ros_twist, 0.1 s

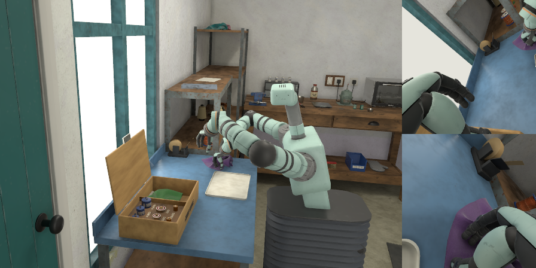R 489 -275 13, -7 -11 -99, 70 -72 3, 29, tips 12 19 104, 18 60 105, 3 60 105. L 512 140 262, 12 -14 -98, -63 75 -18, 43, tips 13 -12 104, 18 -67 105, 4 -67 105. Base. Camera 290 1589 758, 16 -95 -28, -98 -17 3

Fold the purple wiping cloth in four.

right_twist: {linear: {x: 0.000, y: 0.000, z: 0.000}, angular: {x: 0.00, y: 0.00, z: 0.00}}
right_gripper: {position: 0.004}
right_thumb: {thumb_x: 0.001, thumb_y: 0.024, thumb_z: 0.000}
right_index: {index_x: 0.000, index_y: -0.017, index_z: -0.001}
right_middle: {middle_x: 0.000, middle_y: 0.000, middle_z: 0.000}
left_twist: {linear: {x: 0.000, y: 0.000, z: 0.000}, angular: {x: 0.00, y: 0.00, z: 0.00}}
left_gripper: {position: 0.043}
left_thumb: {thumb_x: 0.000, thumb_y: 0.000, thumb_z: 0.000}
left_index: {index_x: 0.000, index_y: 0.000, index_z: 0.000}
left_middle: {middle_x: 0.000, middle_y: 0.000, middle_z: 0.000}
cmd_vel: {linear: {x: 0.000, y: 0.000}, angular: {z: 0.00}}
